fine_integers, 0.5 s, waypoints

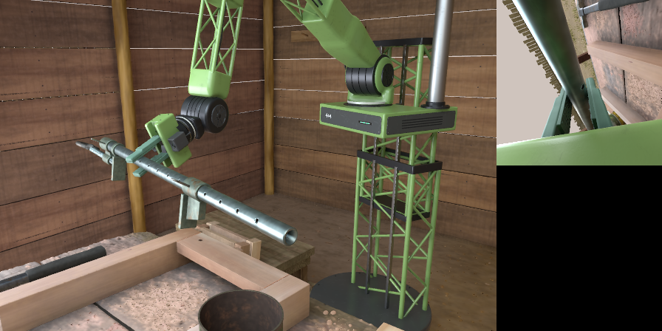R 962 353 1046, 82 45 -36, -37 -8 -93, 23. Base. Camera 1074 1196 1260, -39 -88 -25, -91 41 -2
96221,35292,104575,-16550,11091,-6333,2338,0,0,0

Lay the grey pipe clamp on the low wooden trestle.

96134,35218,104963,-16527,11099,-6330,0,377,-943,-2366
